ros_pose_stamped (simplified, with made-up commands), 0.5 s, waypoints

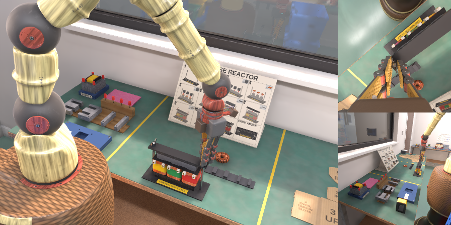R 349 -370 158, 0 0 -100, 56 83 0, 13. Base. Camera -445 -601 878, 75 35 -56, 46 -89 6
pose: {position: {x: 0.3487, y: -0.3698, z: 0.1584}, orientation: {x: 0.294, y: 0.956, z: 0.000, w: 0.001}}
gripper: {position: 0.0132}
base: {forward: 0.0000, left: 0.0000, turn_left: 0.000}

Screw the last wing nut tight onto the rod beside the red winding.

pose: {position: {x: 0.3477, y: -0.3703, z: 0.1588}, orientation: {x: 0.161, y: 0.987, z: -0.004, w: -0.001}}
gripper: {position: 0.0473}
base: {forward: 0.0001, left: 0.0000, turn_left: 0.000}
